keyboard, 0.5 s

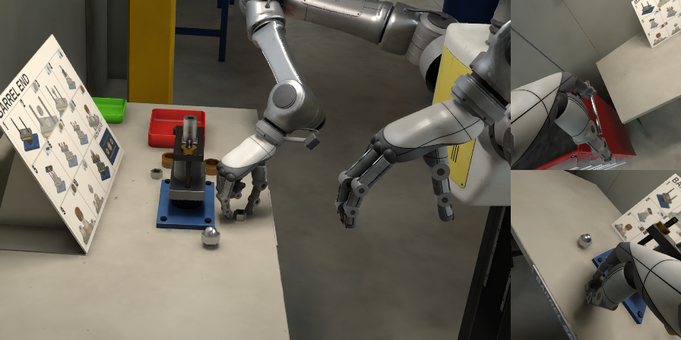R 28 731 1299, 0 100 0, -87 0 -50, 15, tips 15 29 134, 17 73 135, 7 47 80, -11 43 71. L 203 431 796, 0 100 0, 99 0 13, 104, tips 9 10 133, 25 -112 135, 7 -113 135, -11 -113 131. Base. Camera 750, 4 44 90, 100 -8 0

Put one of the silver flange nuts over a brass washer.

R> f1 x15 thumb 1 13 -4 index 2 -13 -3 middle 0 0 -3 ring 0 0 -3
